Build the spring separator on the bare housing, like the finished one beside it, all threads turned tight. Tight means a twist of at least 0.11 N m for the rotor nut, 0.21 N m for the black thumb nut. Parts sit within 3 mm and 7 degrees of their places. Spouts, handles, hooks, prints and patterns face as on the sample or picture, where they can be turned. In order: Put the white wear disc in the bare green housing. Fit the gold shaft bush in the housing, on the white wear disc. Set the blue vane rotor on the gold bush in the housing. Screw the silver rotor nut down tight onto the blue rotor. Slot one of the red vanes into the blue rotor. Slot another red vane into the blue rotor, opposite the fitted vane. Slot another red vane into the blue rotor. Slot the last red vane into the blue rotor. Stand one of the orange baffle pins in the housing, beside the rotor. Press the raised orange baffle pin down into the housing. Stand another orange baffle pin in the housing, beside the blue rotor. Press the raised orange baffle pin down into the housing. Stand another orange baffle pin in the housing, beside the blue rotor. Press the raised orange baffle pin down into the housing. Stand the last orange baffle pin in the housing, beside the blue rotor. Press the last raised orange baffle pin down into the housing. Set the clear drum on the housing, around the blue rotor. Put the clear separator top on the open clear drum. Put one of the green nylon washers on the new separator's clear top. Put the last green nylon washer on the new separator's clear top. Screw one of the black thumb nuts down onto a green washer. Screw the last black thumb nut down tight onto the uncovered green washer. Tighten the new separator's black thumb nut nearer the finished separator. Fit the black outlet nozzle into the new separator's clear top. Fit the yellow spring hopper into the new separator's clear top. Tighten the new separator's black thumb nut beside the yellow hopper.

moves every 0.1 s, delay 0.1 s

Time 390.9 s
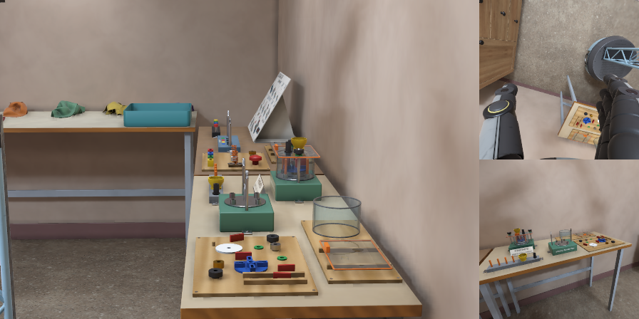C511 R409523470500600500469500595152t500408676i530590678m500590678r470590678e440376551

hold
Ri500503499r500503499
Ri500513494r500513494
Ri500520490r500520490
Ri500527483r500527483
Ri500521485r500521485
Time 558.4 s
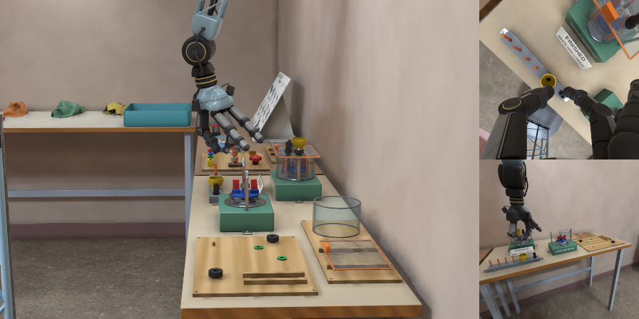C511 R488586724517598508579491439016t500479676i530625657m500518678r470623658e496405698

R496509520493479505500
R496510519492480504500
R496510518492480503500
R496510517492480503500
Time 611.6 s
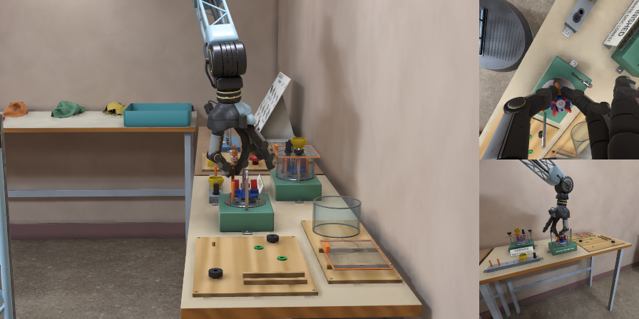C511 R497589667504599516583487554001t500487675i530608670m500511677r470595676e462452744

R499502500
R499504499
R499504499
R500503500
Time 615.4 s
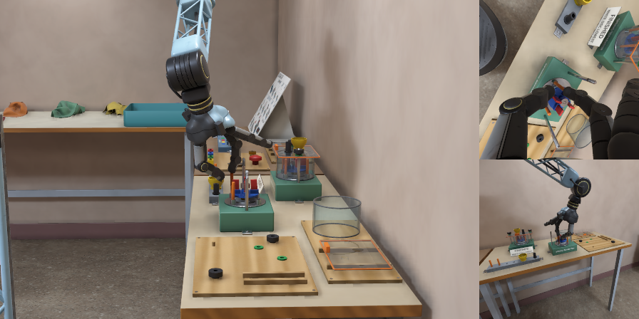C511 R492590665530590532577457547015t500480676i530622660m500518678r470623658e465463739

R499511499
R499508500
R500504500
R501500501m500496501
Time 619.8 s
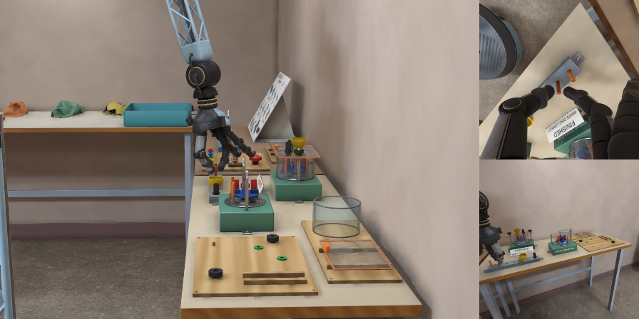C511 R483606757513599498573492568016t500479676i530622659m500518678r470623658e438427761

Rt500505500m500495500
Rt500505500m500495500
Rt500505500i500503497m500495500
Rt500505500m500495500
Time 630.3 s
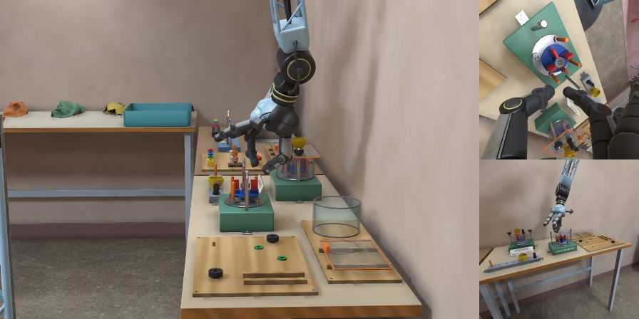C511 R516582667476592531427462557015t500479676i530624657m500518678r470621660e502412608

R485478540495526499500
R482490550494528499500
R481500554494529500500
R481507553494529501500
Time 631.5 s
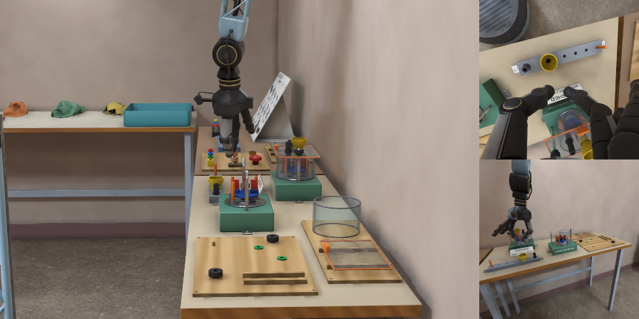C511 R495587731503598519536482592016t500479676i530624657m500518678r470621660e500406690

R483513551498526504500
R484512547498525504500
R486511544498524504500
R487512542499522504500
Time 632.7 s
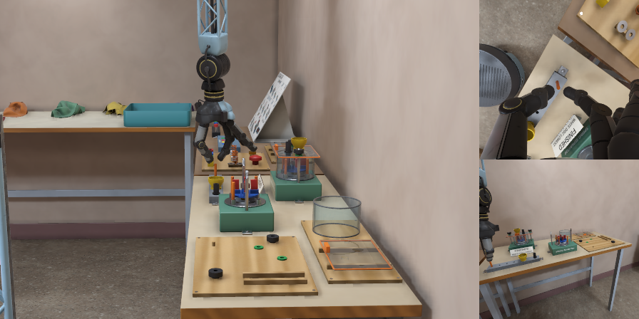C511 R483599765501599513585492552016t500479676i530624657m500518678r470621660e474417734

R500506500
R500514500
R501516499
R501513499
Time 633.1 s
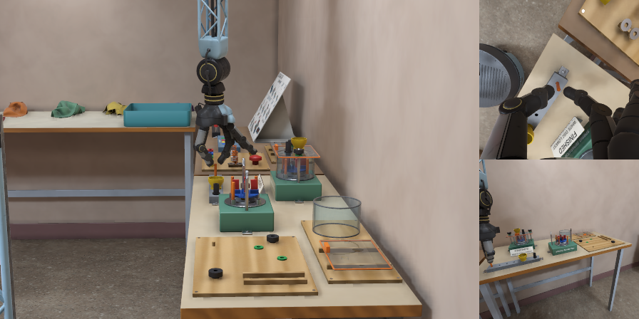C511 R484604766501599513585492553016t500479676i530624657m500518678r470621660e474421734

R500508500
hold
hold
hold
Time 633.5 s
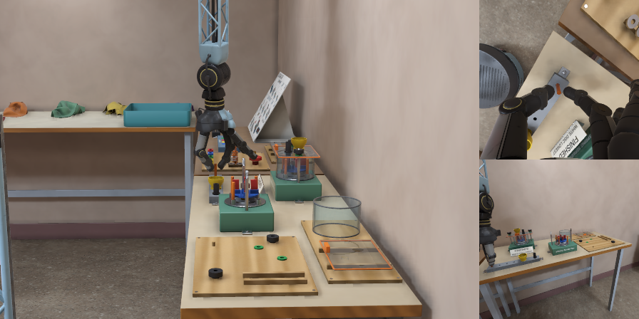C511 R484606766501599513585492552016t500479676i530624657m500518678r470621660e475423733

Rt500503500m500497500r500504497
Rt500506500m500495500
Rm500495500
Rt500506500m500494500
Rt500506500m500494500
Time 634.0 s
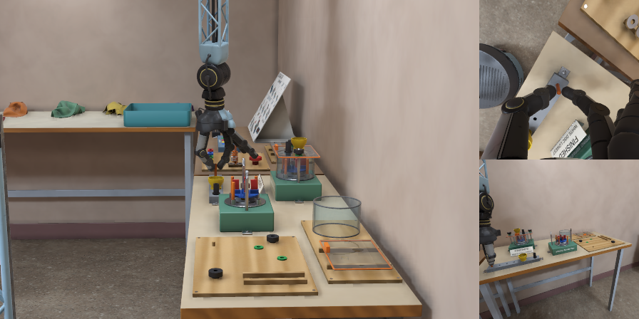C511 R484606766501599513585492552007t500484676i530624657m500514678r470624657e475423733

Rt500502499m500496498
Rt500512494i500496504m500480490r500496504
Rt500522488i500493506m500466480r500493506
R500498499t500527485i500493506m500460475r500493506
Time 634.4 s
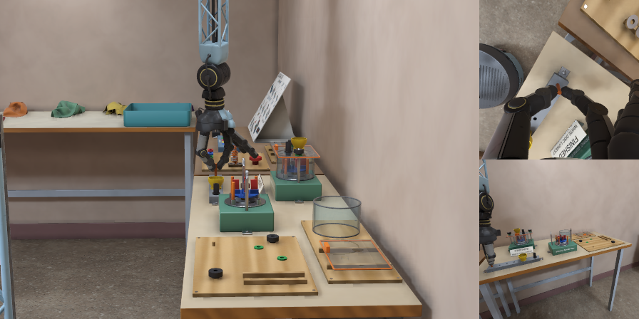C511 R484606766501599513585492552002t500486676i530623659m500512678r470623659e475423733

R500492499t500525486i500492506m500461475r500492506
R501486498500502500500t500525486i500492506m500460475r500492506
R502481492500506500500i500492506r500492506e512482484
R504479483500511500500i500492505r500492505e524481469
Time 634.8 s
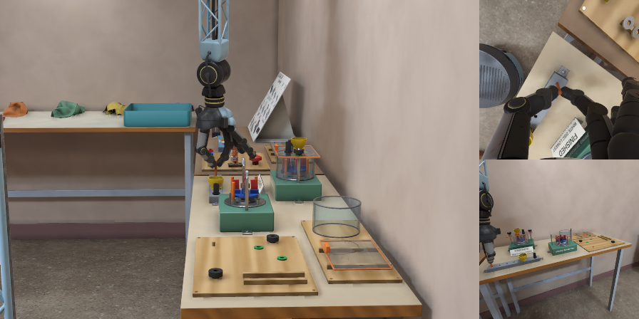C511 R484602765502599513586492551001t500487675i530613666m500511678r470613667e477419730

R507480472500517500500i500492505r500492505e531484459
R508481468500521500500t500525487i500492505r500494504e530487457
R509481462500526500500i500492504r500494503e526485458
R511480455500532500500e521482460
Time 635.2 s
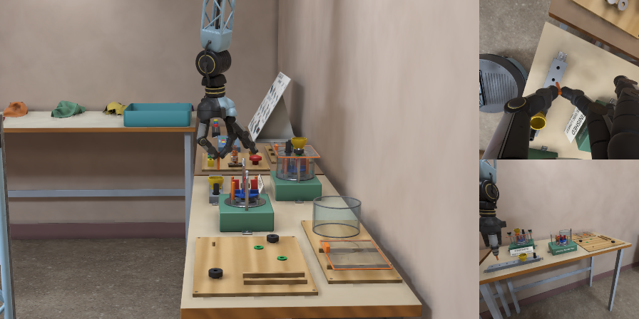C511 R487593754505599512596491527001t500487675i530603673m500511678r470604672e490412713

R513478449501535499500e518480460
R514478446500536499500i500496502r500496502e520481452
R514478447500536500500e521484444
R514479446500537500500i500496501r500496502e519485441
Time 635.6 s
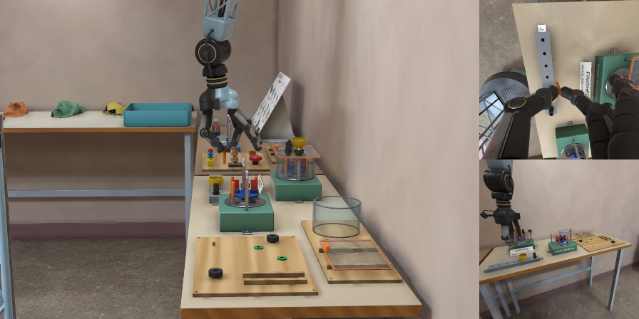C511 R492584733512599508597490477001t500487675i530597675m500511678r470599675e498404691

R514478446500537500500e514484443
R514478445499538500500
R514478445499538500500
R515478446499537499500r500498500
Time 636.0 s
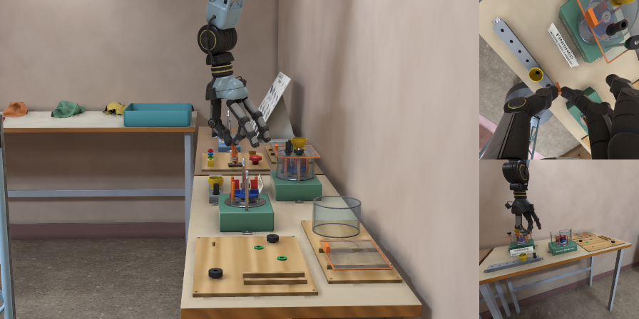C511 R498575710515599501571490430001t500487675i530594676m500511678r470596676e503397668

R515478446499537499500e500481450
R514478445499537500500
R515479445499537500500
R515480445499537500500
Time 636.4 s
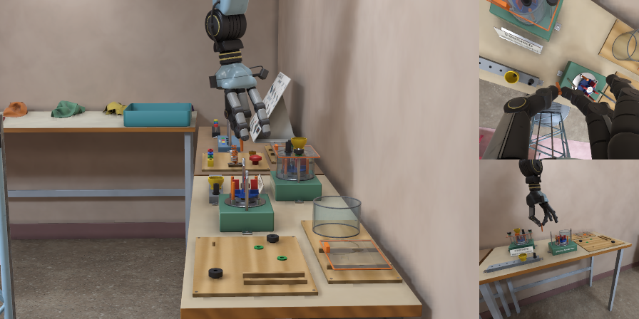C511 R504566687513599493525490404001t500487675i530594676m500511678r470594676e502388648

R516487445499538500500e493486459
R516499444499538500500e497498459
R515517449499537500500e503516463
R512535460499537500500
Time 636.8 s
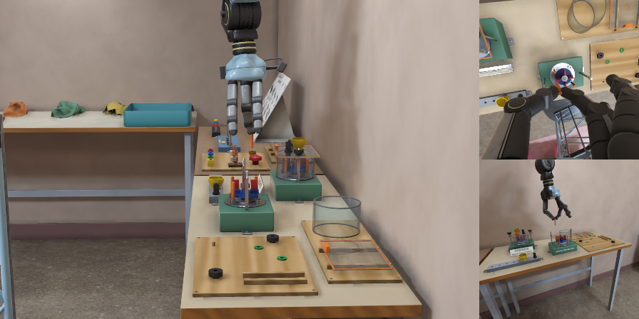C511 R511563663507599486471489405001t500487675i530594676m500511678r470594676e500387631

R508546473499535500500
R505547485499531500500
R503541493499524500500
R501532498500515500500
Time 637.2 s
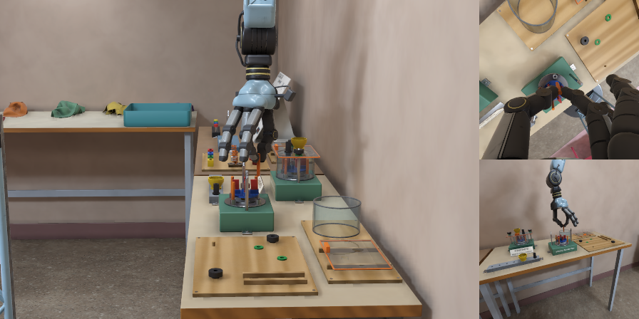C511 R514581653499599484430488430001t500487675i530594676m500511678r470594676e505406624

R500521500500508499500
R500509500
hold
hold
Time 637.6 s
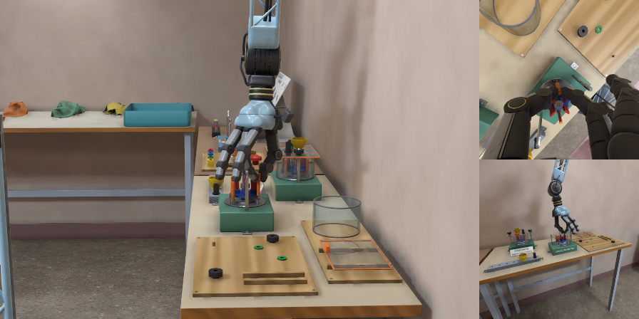C511 R514588653497599484422488438001t500487675i530594676m500511678r470594676e506411624

hold
R500503502
R500505503
R500505503
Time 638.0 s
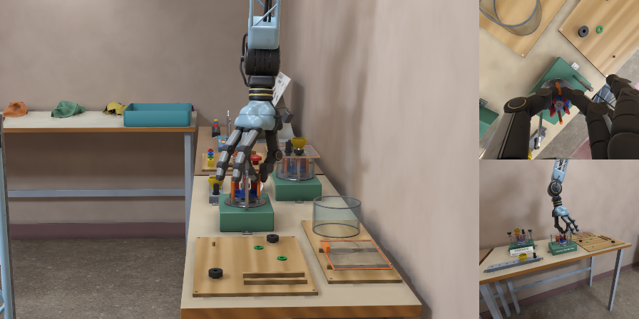C511 R514589653498599484423488438001t500487675i530594676m500511678r470594676e506412625

hold
R500501500
hold
hold
hold
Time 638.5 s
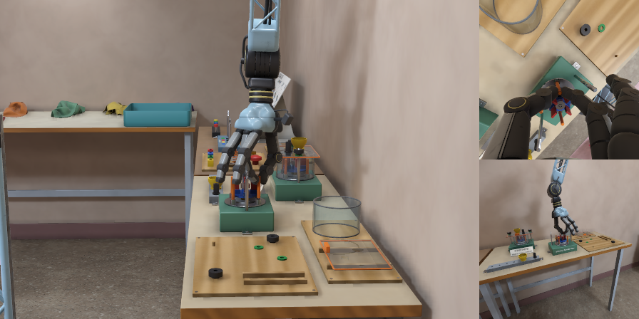C511 R514590654498599484423488438001t500487675i530594676m500511678r470594676e507413625

hold
R499501500
R499502500
R500503500
R500503500
R500504500
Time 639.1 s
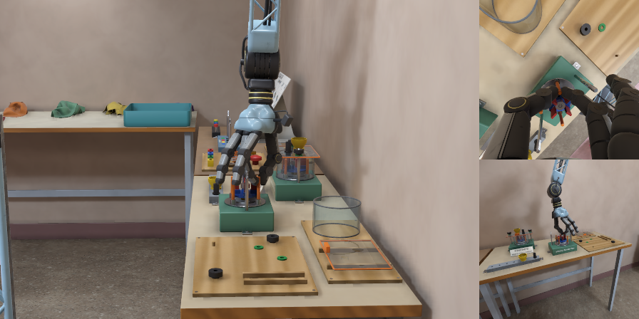C511 R514591654498599484423488438001t500487675i530594676m500511678r470594676e507414625

hold
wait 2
Rt500513494m500478489
Rt500501500m500499500
Rt500499500m500501500
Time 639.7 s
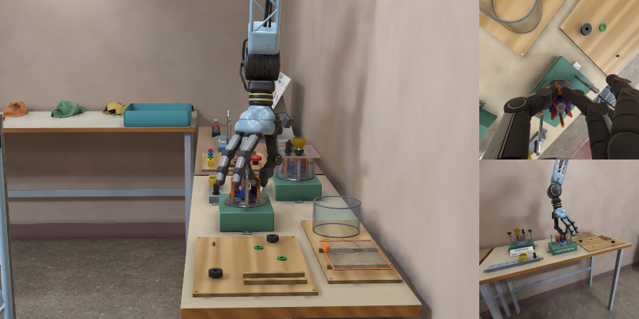C511 R514592654498599484423488438001t500487675i530594676m500512678r470594676e507414625

hold
Rt500499499m500499499
Rt500499500i500502499m500500499r500502499
Rt500495500i500504498m500503500r500504498
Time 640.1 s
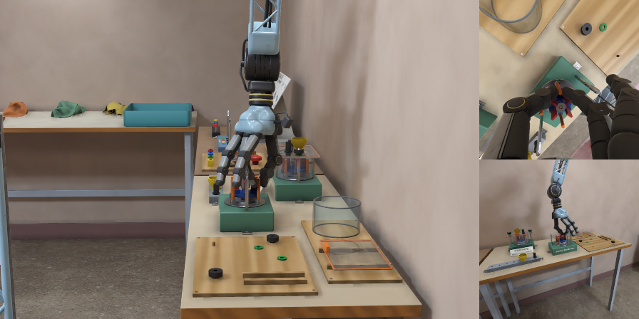C511 R514592654498599484423488438006t500485675i530595675m500515678r470595676e507415625

Rt500495500m500504500
hold
Ri500512494r500514493
R501496500498500502500t500499501i500520489r500519489
R503490500495501506500i500517490r500516490
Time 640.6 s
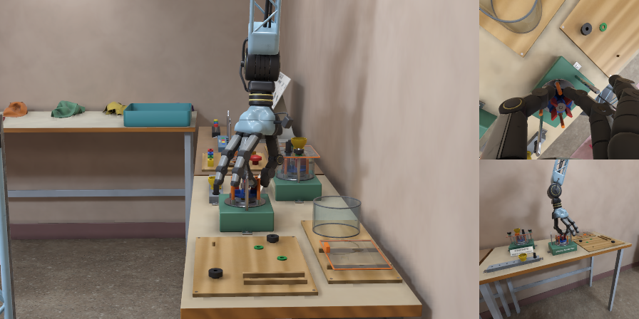C511 R514592654497599484423488438014t500481675i530604671m500518678r470605671e507414626

R507488503491502511500i500513491r500513490
R510490506488502514500i500509493r500510493
R510495509488502514500i500507494
R508499508491501511500r500504497
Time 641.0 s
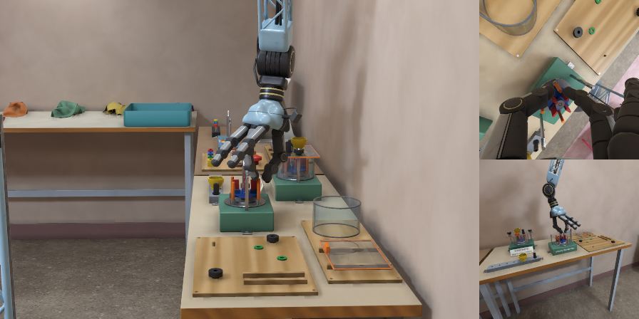C511 R516587655482594471425468442015t500480676i530622659m500518678r470622659e508419630

R504503505494501507500
R501503502
R500505500
R501506500
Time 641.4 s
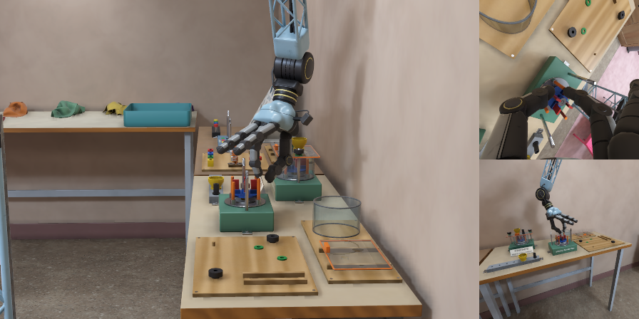C511 R517588656473590465427457446015t500480676i530624657m500518678r470625657e509424633

R501509500
R500510500
R500511500m500498500
R500508500
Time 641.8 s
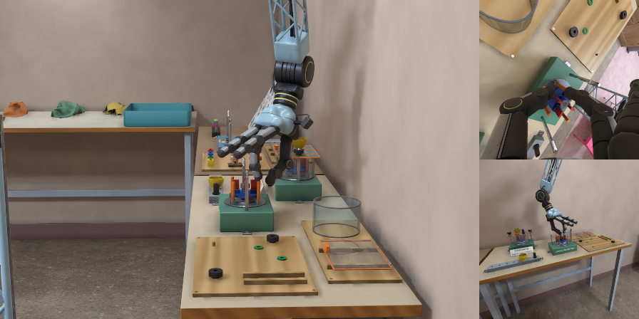C511 R518591656473590465427457446017t500480676i530624657m500521678r470625657e509427634

R500504499501500500500m500496500
R499499499m500495500
R497494498501500499500
R496489497502500497500m500495500
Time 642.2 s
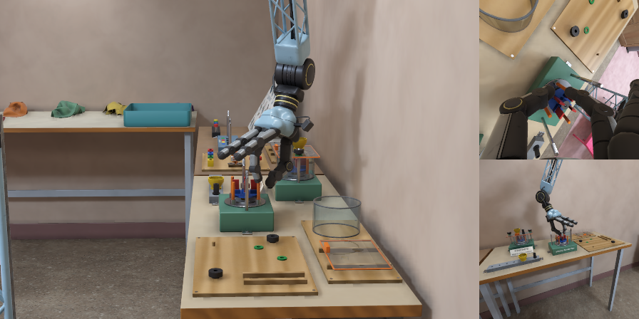C511 R518591656473590465428457446016t500480676i530624657m500519678r470625657e509426633

R496488497502500497500m500498500
Rm500501500
Rm500502500
R501500500
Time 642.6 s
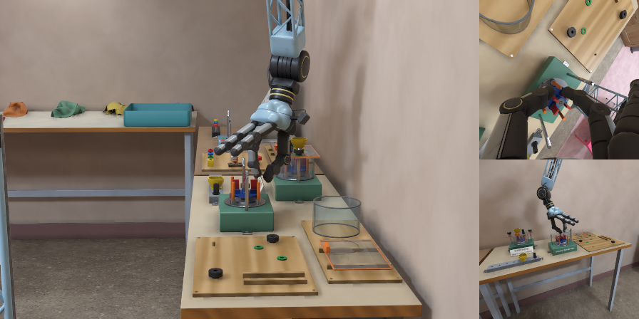C511 R516588655476591467426460445013t500480676i530624657m500517678r470625657e509421631

hold
hold
R503492499
R507484497
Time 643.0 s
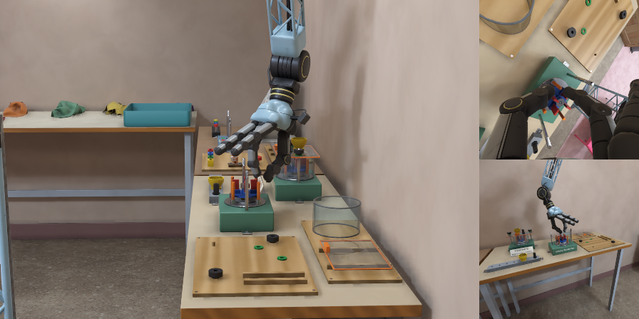C511 R517587655475591467426460445014t500480676i530624657m500518678r470625657e508421631

R511480495
R512484493
R509491495
hold
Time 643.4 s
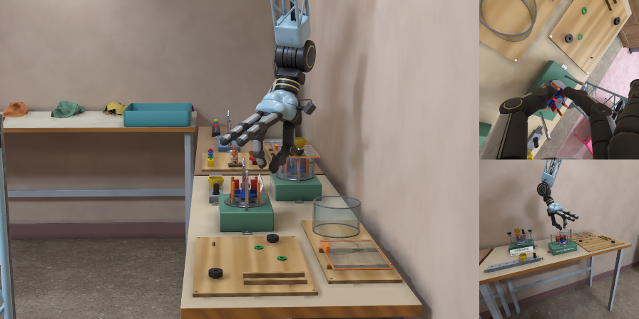C511 R521580653476591467426460445014t500480676i530624657m500518678r470625657e507416628

hold
hold
Rt500496501i500499501m500504501r500498501
Rt500479506i500491507m500521505r500490507
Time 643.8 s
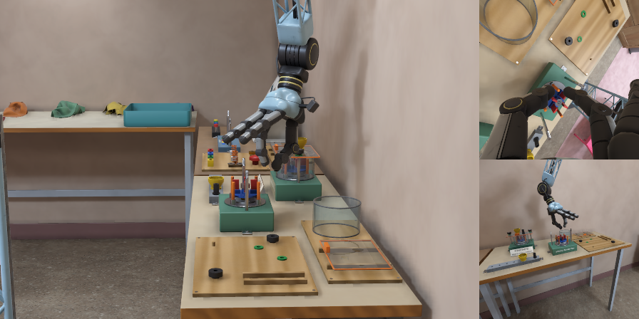C511 R521580653475591467426460445016t500479676i530624657m500519678r470624658e507416628

Rt500458507i500479515m500542506r500480514
Rt500440501i500472518m500553503r500473517
Rt500446495i500476514m500544497r500476514
Ri500485507m500532493
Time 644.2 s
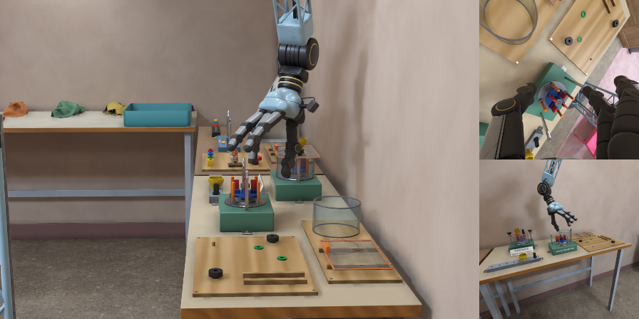C511 R521580653475591467426460445124t500425682i530598675m500572684r470597675e507416628

Rt500482494m500518494r500493503
hold
Rt500497498
R505499498501499499500t500502499i500496500m500497500r500497500
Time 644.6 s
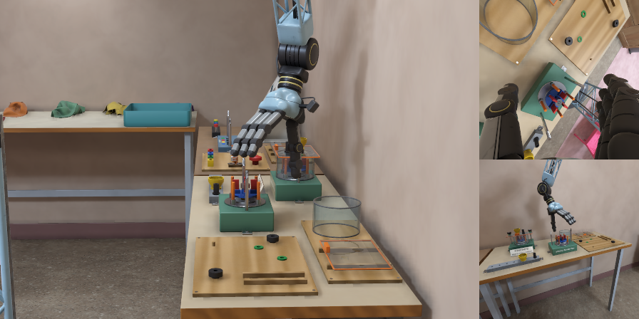C511 R521580653475591467426460445152t500408677i530590678m500590678r470590678e507416628

R513498494503499498500t500506499i500493500m500493500r500493500
R525500487507499496500t500508500i500491500m500490500r500491500
R536505481510498493500t500510500i500490500m500490500r500490500
R545511476513497492500i500495500m500496500r500496500
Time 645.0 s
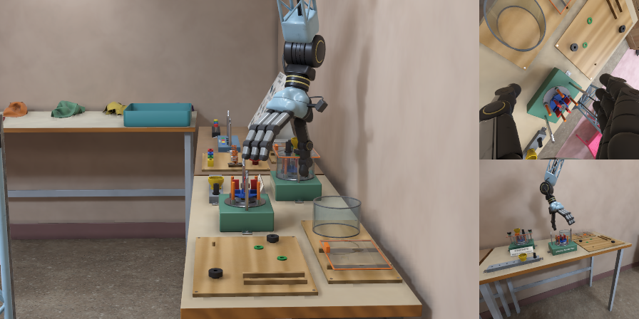C511 R531581648481595474426469441138t500417677i530580678m500579679r470580679e506415620

R550515474514497491500t500501500i500496500m500497500r500497500
R551517473514497490500t500500499r500498499
R548518475514498490500t500501499
R538518479512499492500t500500499m500501500r500501500
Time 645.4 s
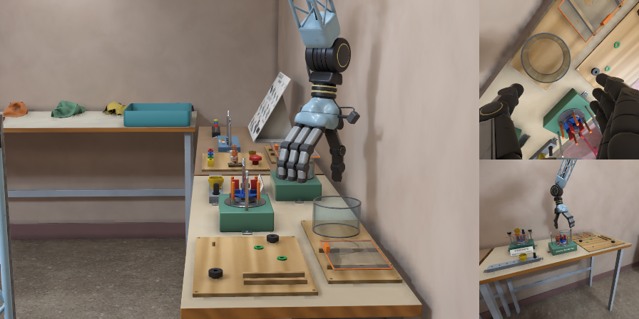C511 R552587638494599492426490434132t500420676i530576678m500576679r470576678e502424602

R525518486508499494500t500506501i500496500m500497500r500497500
R513515493504499496500t500501500i500500499m500500499r500499500
R505508499t500505501i500499500m500499500r500498500
Rt500500499i500502500m500501500r500501500
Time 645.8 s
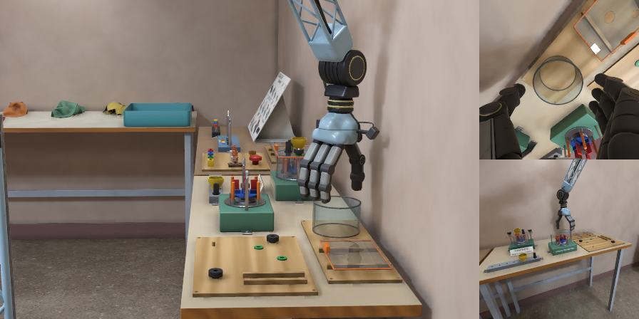C511 R559593634499600499426499433128t500423676i530574678m500575678r470575678e499432596

hold
hold
R500508500t500499500
R500516500
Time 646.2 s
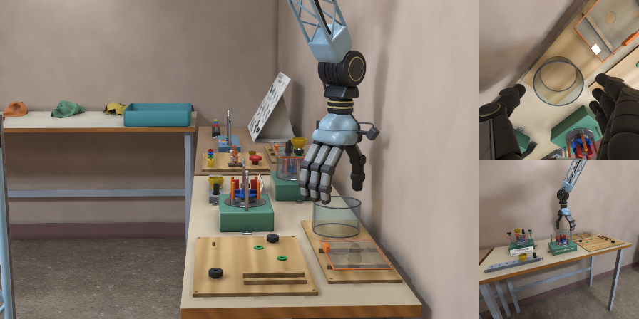C511 R559594634500600499426499433129t500423676i530576678m500575678r470575678e499433596

R499521500
R500520500
R500516500
R500512500
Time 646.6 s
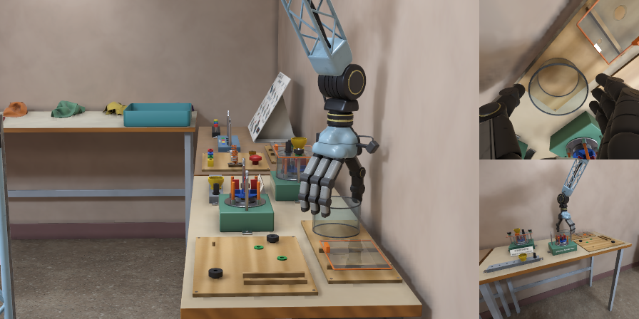C511 R559602634499600499426499433130t500422676i530576678m500575678r470575678e500440597

hold
R499502500
hold
hold
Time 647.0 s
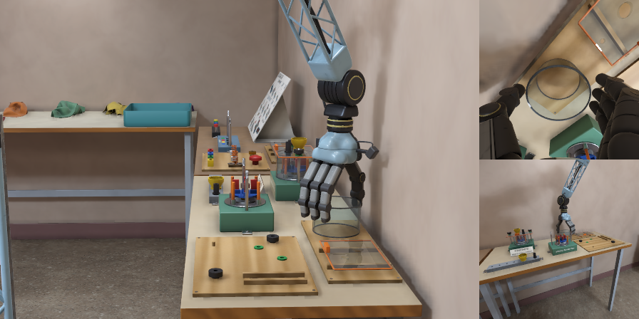C511 R559603634500600499426499433130t500422676i530576678m500575678r470575678e500441597

Rt500504500i500496500m500497500r500497500
Rt500505500i500495500m500496500r500495500
Ri500495500m500496500
Rt500503500i500495500m500496500r500495500
Rt500502500i500495500m500496500r500495500
Rt500502500i500495500m500495500r500495500
Rt500503500i500495500m500495500r500495500
Rt500504500i500495500m500495500r500495500
